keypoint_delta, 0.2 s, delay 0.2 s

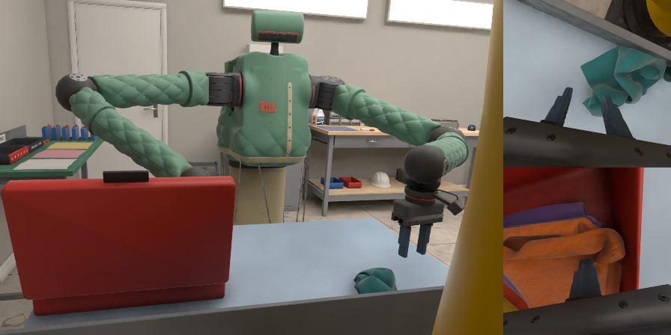R -125 472 908, 5 98 -17, 98 -1 21, 0. L 396 376 824, 0 100 -1, -93 0 -37, 46. Base. Camera 504, 1 22 97, 100 -4 0

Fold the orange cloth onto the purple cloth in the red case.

R510501485498501499506500501 L499501500501501500501500500 B500500500
